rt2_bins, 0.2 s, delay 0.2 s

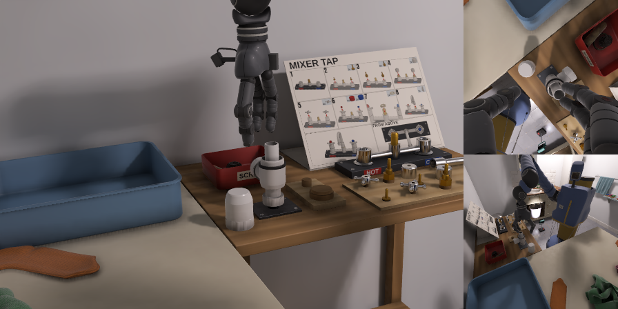R 811 36 196, 0 0 -100, 51 -86 0, 76, tips 0 -50 176, 15 48 178, -15 49 178. Base. Camera -66 778 513, 75 -58 -31, -62 -78 -5

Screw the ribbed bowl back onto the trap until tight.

0 126 142 104 128 129 157 128 128 128 128 128 128 128 128 128 128 128 128 128
